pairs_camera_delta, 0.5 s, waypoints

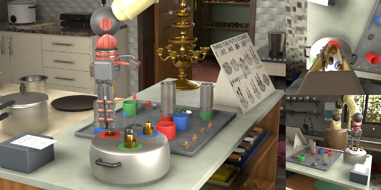R -96 70 1363, 2 96 27, 23 -27 94, 30. Base. Camera 571, -1 -96 -26

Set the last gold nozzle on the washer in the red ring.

position x=+0 y=+11 z=+2 grip=-9 | base forward=+0 left=+0 turn_left=+0.0
